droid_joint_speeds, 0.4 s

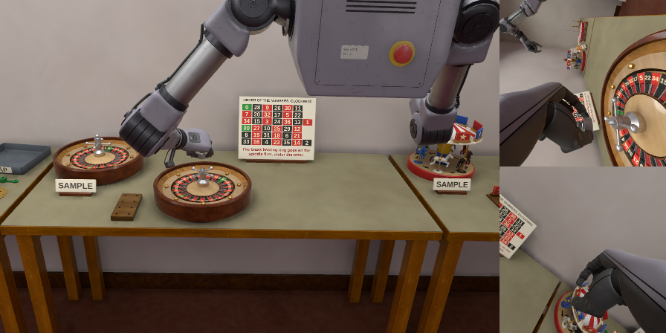R joints 22 8 122 0 -98 0, 532 -329 439, 15 -14 -98, 99 -3 16, 10, tips 15 29 124, 22 64 126, 5 44 74, -11 40 66, -27 38 59. L joints -14 41 97 100 -40 -126, 447 365 171, 74 -2 -67, -11 98 -15, 10, tips 15 -28 124, 22 -62 125, 5 -45 63, -12 -43 56, -28 -40 51. Torso joints 658. Base. Camera -889 249 764, 90 -3 -43, -2 -100 3

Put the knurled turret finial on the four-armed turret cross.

[0.00, 0.00, 0.00, 0.00, 0.00, 0.00, 0.90, 0.000, 0.000, 0.000, 0.000, 0.000, 0.000, 0.000, 0.000, 0.000, 0.000, 0.000, 0.000, 0.000, 0.000, 0.000, 0.05, -0.08, -0.13, 0.02, -0.06, -0.13, 1.00, 0.000, 0.000, 0.000, 0.000, 0.000, 0.000, 0.000, 0.000, 0.000, 0.000, 0.000, 0.000, 0.000, 0.000, 0.000, 0.000, 0.000, 0.000, 0.000]
